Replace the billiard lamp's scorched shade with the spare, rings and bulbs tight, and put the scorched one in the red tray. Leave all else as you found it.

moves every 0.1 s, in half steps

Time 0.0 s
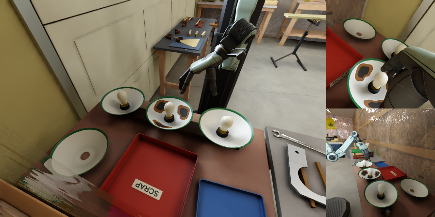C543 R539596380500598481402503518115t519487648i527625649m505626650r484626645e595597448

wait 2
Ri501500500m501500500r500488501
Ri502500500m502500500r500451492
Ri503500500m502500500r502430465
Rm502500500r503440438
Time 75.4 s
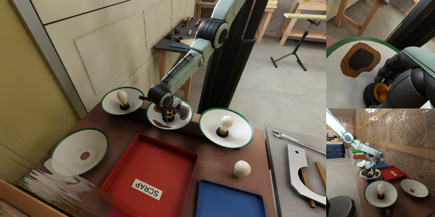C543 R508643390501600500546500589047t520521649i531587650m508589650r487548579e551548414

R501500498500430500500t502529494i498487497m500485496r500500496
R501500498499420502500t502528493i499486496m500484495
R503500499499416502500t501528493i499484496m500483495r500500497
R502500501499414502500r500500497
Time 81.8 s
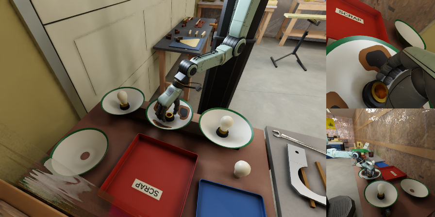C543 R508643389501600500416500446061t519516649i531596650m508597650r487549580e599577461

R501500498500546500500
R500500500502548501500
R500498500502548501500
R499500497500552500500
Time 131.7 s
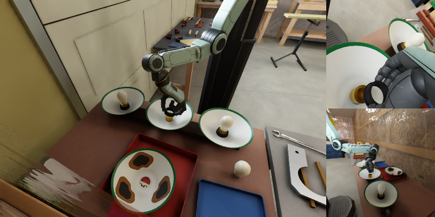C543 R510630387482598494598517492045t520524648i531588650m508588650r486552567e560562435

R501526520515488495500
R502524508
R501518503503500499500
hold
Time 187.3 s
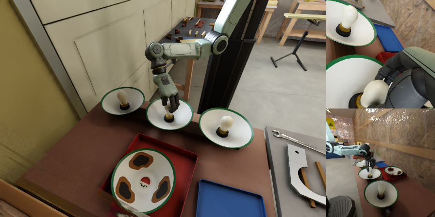C543 R508624389501600500535500406048t521521649i531588650m509588650r486552567e571570450

R494502501499586502500
R494502501499582502500
R494502501501576503500
R494502501501570503500t499521496
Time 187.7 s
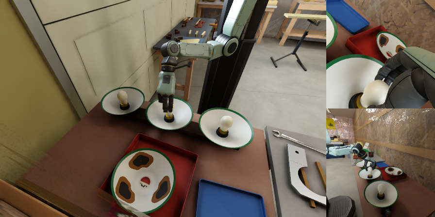C543 R508624389501600501474501403048t521520649i531588650m509587650r486552567e587575456

R496502502499566502500
R495502504499564502500
R496500502501560503500
R496500502501556503500
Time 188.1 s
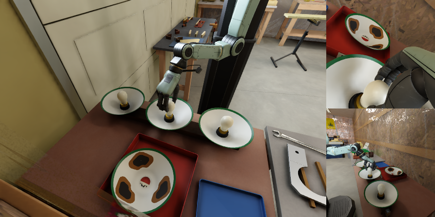C543 R508624389501600500432500427048t521520649i531587650m509587650r486552567e597576460

R496502502499554502500
R495502504499552502500
R495502504502554501500
R496502502502556501500t498522496
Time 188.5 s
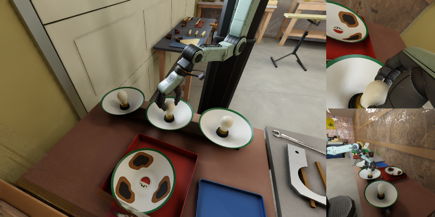C543 R508624389500600500408500460048t521520649i531587650m509587650r486552567e599576461

R496502502502556501500
R497500505500560500500
R497502505500564500500
R498502503502568501500
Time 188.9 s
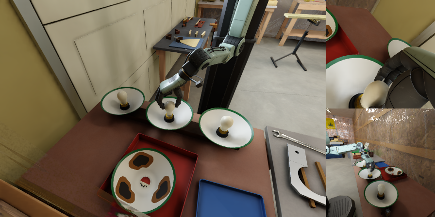C543 R508624389500600499400500504048t519519648i531586650m509586650r486552567e596576456

R498502503502574501500
R500502504502578501500
R500502504503582499500
R500502504503586499500t501521497i499491498m500492498
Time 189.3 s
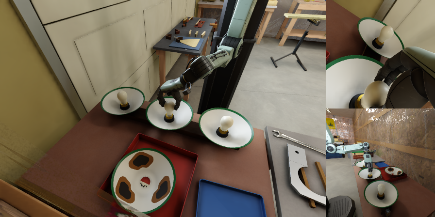C543 R508624389500600499419500559048t518519648i531586650m508586650r486552567e588573444

R500502504501580498500t501510499i500496499m500496499
R501500503501570498500t501500500i500501500m500500501
R501500503503548499500t501500500m500501500
R499500502503520499500t501500500i500501500
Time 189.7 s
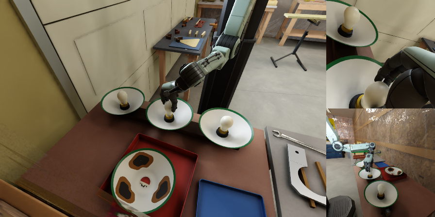C543 R508624390500600500458500591051t517517648i531587650m509587650r486552567e578568432

Rt501500500i500501500m500501499
Rt501499500i500502500m500502500
Rt501496500i500506500m500506500r500499501
Rt502495500i500509500m500508500r500498506
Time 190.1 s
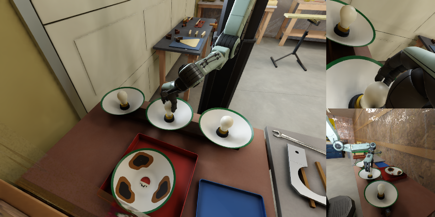C543 R508624390500600500459500591056t518515648i531590650m509590650r486552567e578567431

R500502500500480500500t502497500r500496508
R501500498500454500500t501501500r500497508
R503500499500432500500t500503500r500499506
R502500501500420500500t500504500r500500504
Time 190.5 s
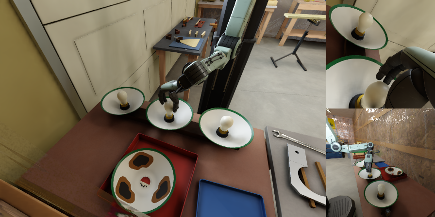C543 R508624390500600500433500574064t520513648i531597650m509596650r487548576e583571438

R502500501500416500500r500501503
R500500500497418501500t500501500r500500502
R500500500497424501500
R500500500499428502500
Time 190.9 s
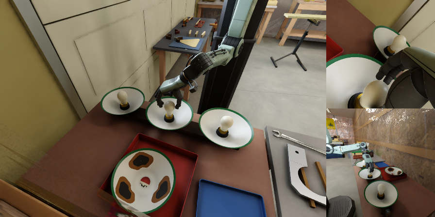C543 R508624390501600501402501522062t520515648i531597650m509596650r487548580e593575453

R500500500499432502500
R502500501497438501500
R502500501497442501500
R500500500498444499500
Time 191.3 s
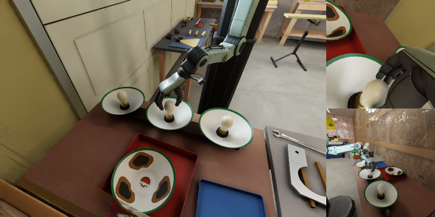C543 R508624390500600500404500473062t520515648i531597650m509596650r487548580e599576460

R498500499500444500500
R498500499499446502500
R500500500498448499500
R500500500498446499500
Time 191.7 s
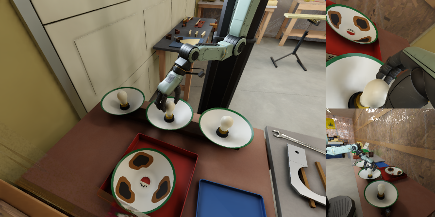C543 R508624390500600500423500436062t520515648i531597650m509596650r487548580e599576461

R500500500500444500500
R500500500500442500500
R500500500500440500500
R500500500500436500500
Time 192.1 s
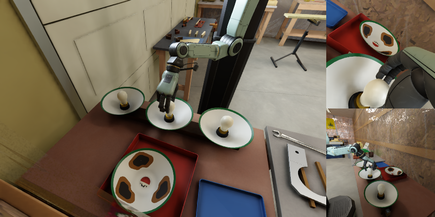C543 R508624390499600500458500409062t520515648i531597650m509596650r487548580e592576459

R500500500501432498500
R498500499501426498500
R498500499501422498500
R498500499501416498500
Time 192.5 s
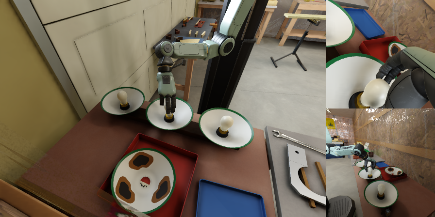C543 R508624389499600500513500401062t520515648i531597650m509596650r487548580e578572453

R499500502501412498500
R500500500501410498500
R500500500503410499500t500502500i500498500m500498500
R500498500503420499500t500505500i500495500m500495500
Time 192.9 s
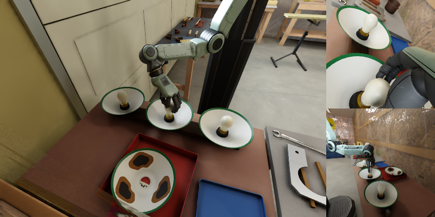C543 R508624390499600499573500432062t520516649i531596650m509596650r487548580e560564444

R501498498501438498500
R501500498503464499500t500504500i500495500m500499500
R502500501503488499500t500504500i499500500m500502500
Rt500504500i500501500
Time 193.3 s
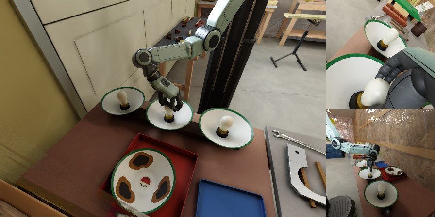C543 R508624389500600500590500457053t520521649i531593650m509593650r487548580e554560438

Rt500504500
R499500502500508500500t500504500i500496500m500497500r500500499
R500500500500532500500t501511498i499492499m499493499r500500497
R500500500502558501500t502518496i499488498m499489498r500500496
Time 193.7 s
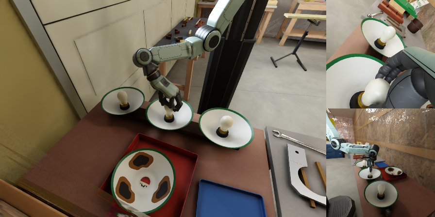C543 R508624389500600500585500447050t519523649i531592650m508593650r487548579e556561440

R502500501500576500500t501518496
R500500500499588502500t501519496i499488498m500490498r500500496
R500500500499590502500t501520496
R500500500499588502500r500500497
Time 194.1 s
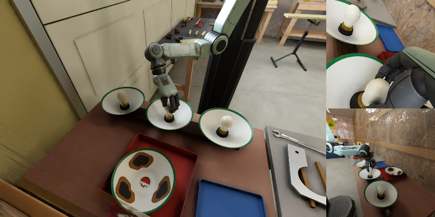C543 R508625390500600501537501407048t520524648i531591650m508591649r487548574e571570450

R500500500499586502500r500501497
R498498499499580502500
R498498499500574500500r500501497
R498500499500570500500
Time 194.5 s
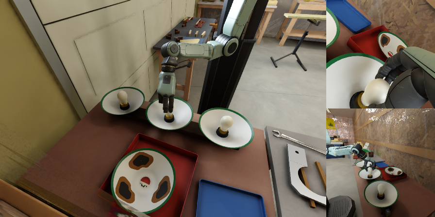C543 R508625390500600501475501403048t520524648i531591650m508591650r487549570e588575457

R497498501499564502500m500492498r500501498
R497498501499560502500
R498500499499558502500r500502498
R497498501501556503500
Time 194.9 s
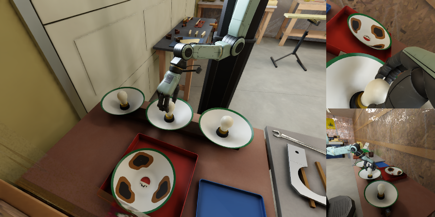C543 R508625390500600500434500425048t520523648i531591650m508590650r486551568e597576460

R497498501502554501500
R496498500500554500500
R496498500499554502500
R497498501502554501500
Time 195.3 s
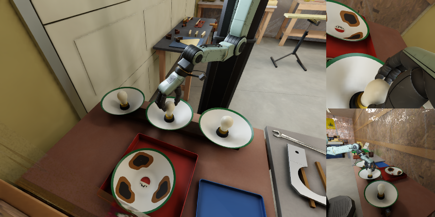C543 R508625390500600500409500459048t520523649i531590650m509590650r486552567e600576461

R497498501502556501500
R496498500502558501500
R496498500500562500500t499520496
R496498502500566500500
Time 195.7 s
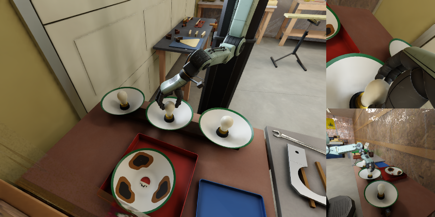C543 R509625389500600499400500502048t519523648i531590650m508590650r486552567e597576457

R496498502502572501500
R496498502503576499500
R496498502503580499500
R496498502503586499500t503521496i498492499
